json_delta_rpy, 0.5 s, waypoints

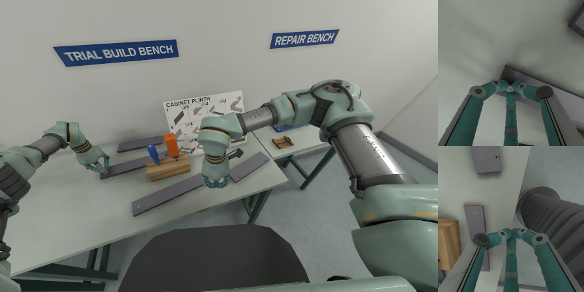R 383 -13 150, 0 0 -100, -100 6 0, 0, tips 0 -7 146, 7 4 147, -6 5 147. L 564 525 33, 0 -1 -100, 95 -31 1, 9, tips 0 12 147, 12 -7 147, -11 -6 146. Base. Camera 108 -3 622, 70 -5 -71, -7 -100 0

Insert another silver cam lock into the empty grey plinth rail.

{"right": {"position": {"x": 0.0, "y": 0.1, "z": 0.0}, "thumb": {"thumb_x": 0.0, "thumb_y": 3.3, "thumb_z": -1.2}, "index": {"index_x": -5.0, "index_y": -2.2, "index_z": -2.2}, "middle": {"middle_x": 5.9, "middle_y": -2.9, "middle_z": -3.0}}, "left": {"position": {"x": 0.0, "y": -0.3, "z": -2.7}, "grip": 0.10, "thumb": {"thumb_x": 0.0, "thumb_y": 3.5, "thumb_z": 0.1}, "index": {"index_x": 2.6, "index_y": -1.2, "index_z": -0.1}, "middle": {"middle_x": -2.4, "middle_y": -1.3, "middle_z": 0.2}}, "base": {"forward": 0.0, "left": -0.2, "turn_left": 0.0}}
